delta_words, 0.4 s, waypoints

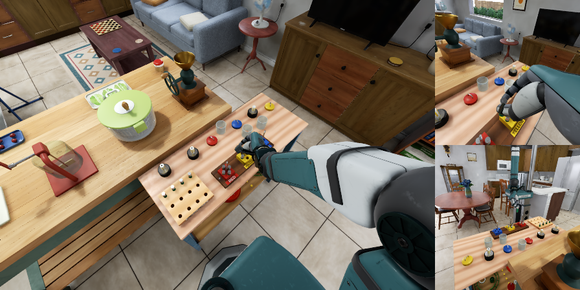R 88 602 384, -49 83 27, 46 -2 89, 2, tips 15 35 124, 16 59 125, 6 45 63. Base. Head 50 57. Camera 805, 0 84 54, 100 0 0

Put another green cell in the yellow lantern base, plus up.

R right 54 down 22 away 34 cw 6 close 2t501509497i502492498m500500500 B500500500
